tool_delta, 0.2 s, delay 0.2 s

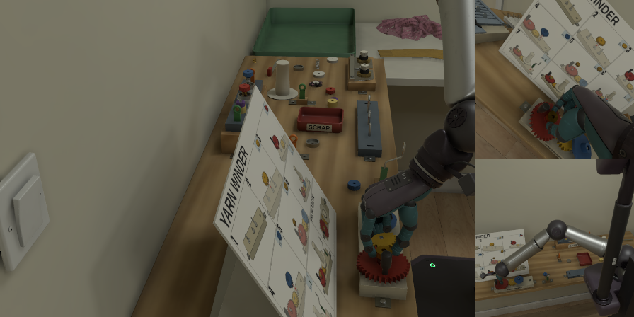R 214 612 797, 0 100 -1, -100 0 -1, 11, tips 14 28 124, 15 65 125, 7 45 64, -10 43 56, -22 42 52. Base. Camera 673, -2 48 88, 100 3 0

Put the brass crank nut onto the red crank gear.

R500500501500500500501t485502500i514499500m500500504r500499503l501499503 B500500500
